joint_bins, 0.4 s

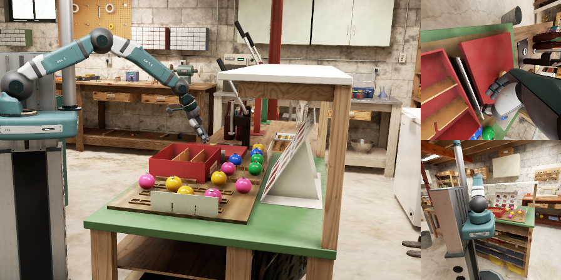R joints -94 54 71 24 -78, 45 707 949, 57 33 -75, -81 39 -44, 23, tips 15 28 125, 21 66 125, 4 66 125. Torso joints 689. Base. Camera 1737 237 1308, -94 28 -20, 28 96 3

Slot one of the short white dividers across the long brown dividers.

128 131 130 121 128 60 128 128 128 128 128 128 128 128 128 128 128 128 128
